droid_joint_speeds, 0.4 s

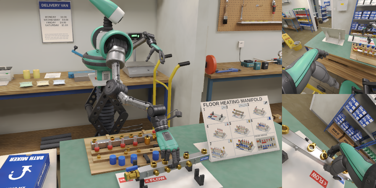R joints -20 43 68 60 25 -59 16, 93 -851 117, 1 2 -100, 14 -99 -2, 28, tips 15 25 124, 23 67 126, 6 67 125, -10 42 56, -22 42 51. L joints 45 46 -37 125 91 -73 24, 336 20 369, -38 -37 -84, -66 75 -3, 96, tips 15 12 123, 21 -106 124, 4 -106 125, -13 -107 122, -28 -104 102. Torso joints 401. Base. Camera -313 -1709 724, 29 90 -31, 95 -30 1

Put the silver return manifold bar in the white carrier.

[0.19, 0.15, -0.15, -0.38, -0.17, 0.14, 0.23, 0.86, 0.000, 0.000, 0.000, 0.000, 0.000, 0.000, 0.000, 0.000, 0.000, 0.000, 0.000, 0.000, 0.000, 0.000, 0.000, 0.00, 0.00, 0.00, 0.00, 0.00, 0.00, 0.00, 0.00, 0.000, 0.000, 0.000, 0.000, 0.000, 0.000, 0.000, 0.000, 0.000, 0.000, 0.000, 0.000, 0.000, 0.000, 0.000, 0.000, 0.000, 0.000, 0.000]
